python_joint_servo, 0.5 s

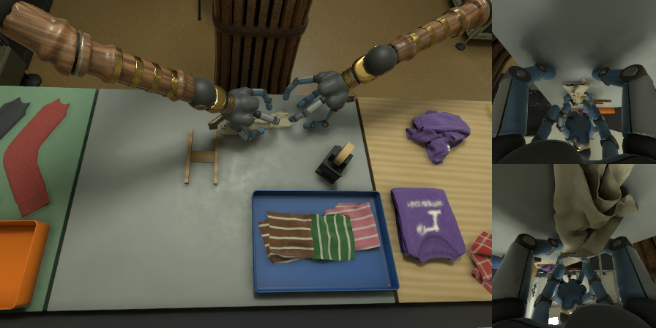R joints 38 83 -145 122 65 -6 -65, 349 6 39, -20 69 -70, -82 28 50, 61, tips 0 -41 178, 40 4 178, 0 39 178, -40 0 179. L joints 89 69 -146 135 50 -34 -70, 318 122 45, 11 -65 -76, 61 64 -46, 100, tips 0 60 179, 60 0 179, 0 -59 179, -59 0 179. Torso joints 428. Base. Camera 824 -112 800, -37 7 -93, 1 100 7
right.servo_j([0.657, 1.450, -2.527, 2.124, 1.128, -0.104, -1.128])
right.gripper.move(0.061)
right.move_thumb(0.000, -0.041, 0.178)
right.move_index(0.040, 0.004, 0.178)
right.move_middle(0.000, 0.039, 0.178)
right.move_ring(-0.040, 0.000, 0.179)
left.servo_j([1.555, 1.207, -2.546, 2.356, 0.865, -0.589, -1.220])
left.gripper.move(0.100)
left.move_thumb(0.000, 0.060, 0.179)
left.move_index(0.060, 0.000, 0.179)
left.move_middle(0.000, -0.059, 0.179)
left.move_ring(-0.059, 0.000, 0.179)
torso.move(0.428)
base.move(0.000, 0.000, 0.000)

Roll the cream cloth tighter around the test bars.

right.servo_j([0.659, 1.455, -2.521, 2.133, 1.128, -0.109, -1.123])
right.gripper.move(0.088)
right.move_thumb(0.000, -0.054, 0.179)
right.move_index(0.054, 0.000, 0.179)
right.move_middle(0.000, 0.053, 0.178)
right.move_ring(-0.053, 0.000, 0.179)
left.servo_j([1.551, 1.207, -2.552, 2.341, 0.874, -0.575, -1.228])
left.gripper.move(0.110)
left.move_thumb(0.000, 0.069, 0.180)
left.move_index(0.066, 0.003, 0.180)
